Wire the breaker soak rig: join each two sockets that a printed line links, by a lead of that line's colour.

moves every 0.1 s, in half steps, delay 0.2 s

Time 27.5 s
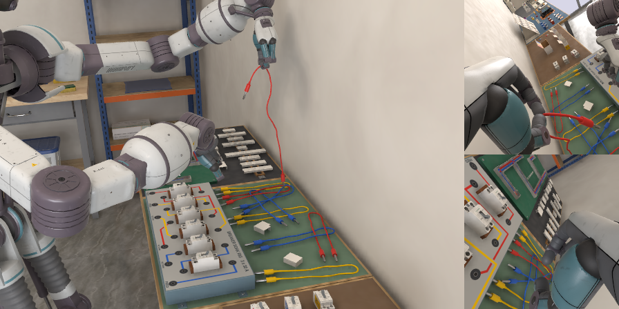C523 R485663604543589516480493598011t524535633i526580635m508554592e410618477 L523592659501600497475503597000t525451633i528435635m508444579e430591725

L485464491
L485466491
L487472491
L489478493e498486502
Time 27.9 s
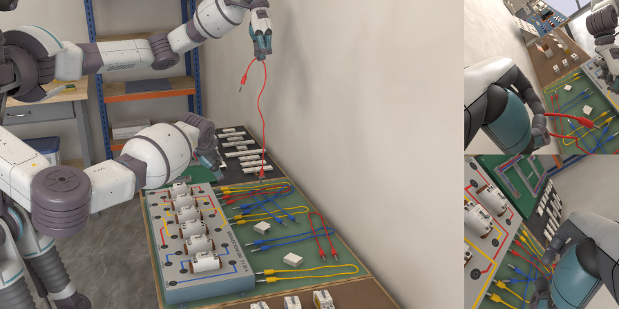C523 R485663604543589516480493598011t524535633i526580635m508554592e410618477 L520585657501600497475503597000t525451633i528435635m508444579e430589725

L494488497
hold
hold
hold
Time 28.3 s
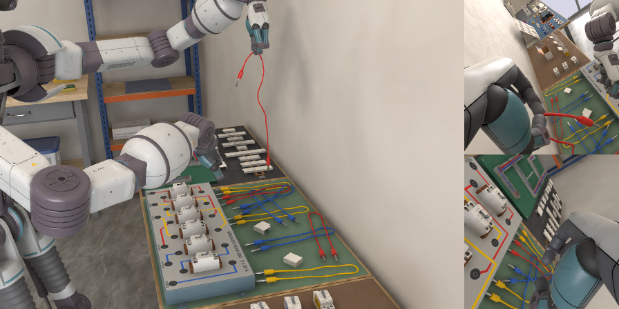C523 R485663604543589516480492598011t524535633i526580635m508554592e410618478 L518582656501600497475503597000t525451633i528435635m508444579e430587725

hold
hold
hold
hold
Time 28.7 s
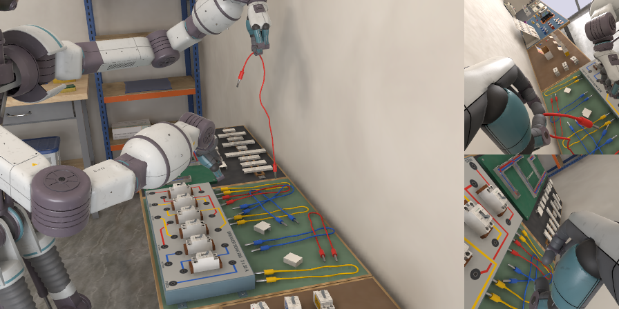C523 R485663604543589516480493598011t524535633i526580635m508554592e410618478 L519582656501600497475503597000t525451633i528435635m508444579e430587725

hold
hold
hold
hold
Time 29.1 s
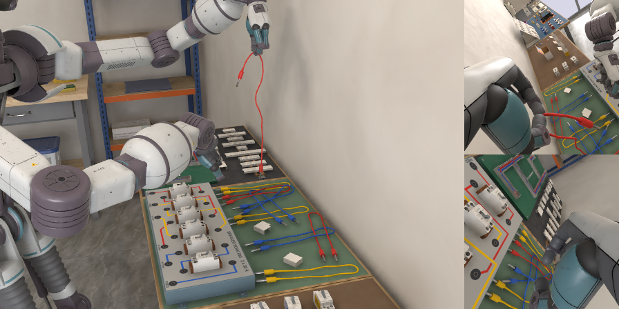C523 R485663604543589516480493598011t524535633i526580635m508554592e410618478 L519582656501600497475503597000t525451633i528435635m508444579e430587725

hold
hold
hold
hold
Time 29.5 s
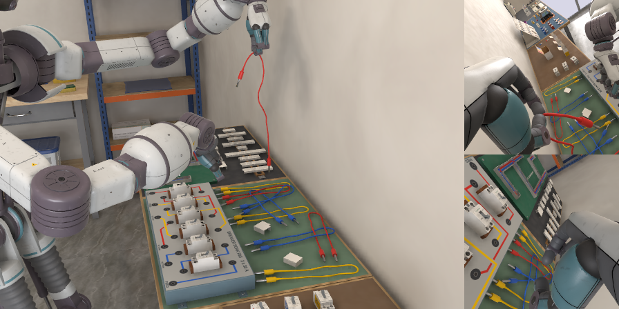C523 R485663604543589516480493598011t524535633i526580635m508554592e410618478 L519582656501600497475503597000t525451633i528435635m508444579e430587725

hold
hold
hold
hold
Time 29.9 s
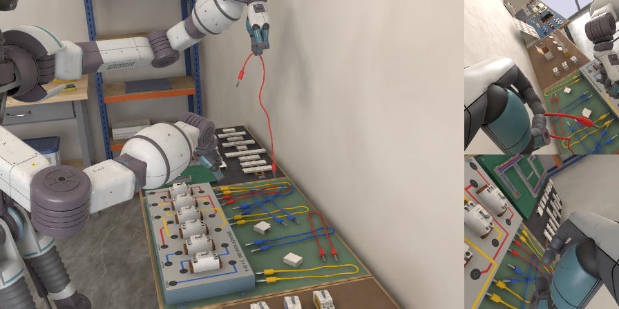C523 R485663604543589516480493598011t524535633i526580635m508554592e410618478 L519582656501600497475503597000t525451633i528435635m508444579e430587725

hold
hold
hold
hold
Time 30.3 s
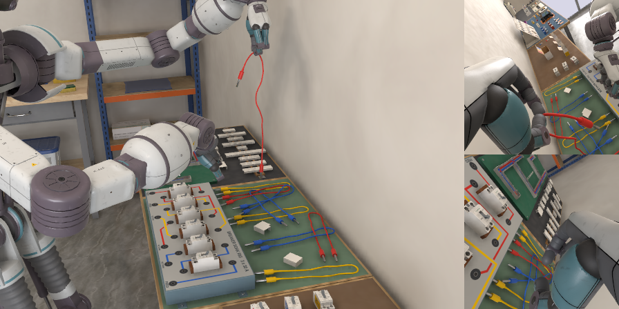C523 R485663604543589516480493598011t524535633i526580635m508554592e410618478 L519582656501600497475503597000t525451633i528435635m508444579e430587725

hold
hold
hold
hold
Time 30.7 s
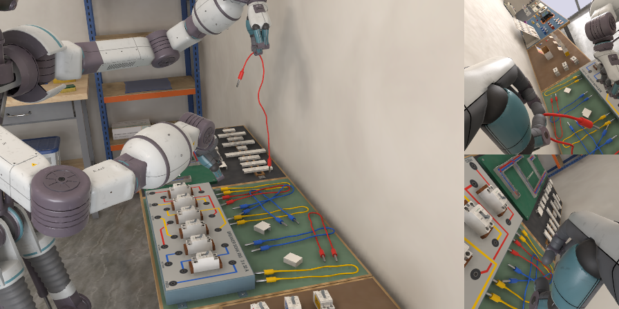C523 R485663604543589516480493598011t524535633i526580635m508554592e410618478 L519582656501600497475503597000t525451633i528435635m508444579e430587725

hold
hold
hold
hold
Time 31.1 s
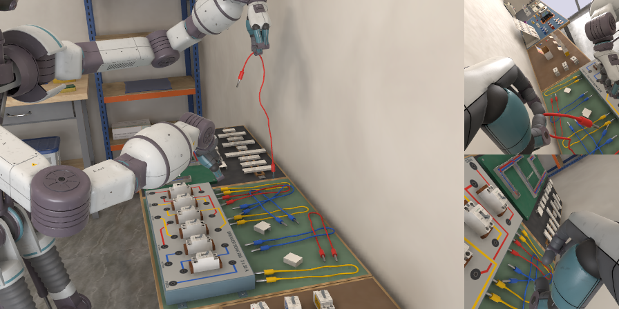C523 R485663604543589516480493598011t524535633i526580635m508554592e410618478 L519582656501600497475503597000t525451633i528435635m508444579e430587725

hold
hold
hold
hold
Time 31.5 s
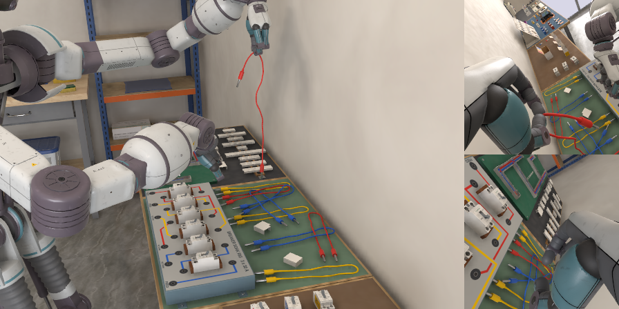C523 R485663604543589516480493598011t524535633i526580635m508554592e410618478 L519582656501600497475503597000t525451633i528435635m508444579e430587725

hold
hold
hold
hold
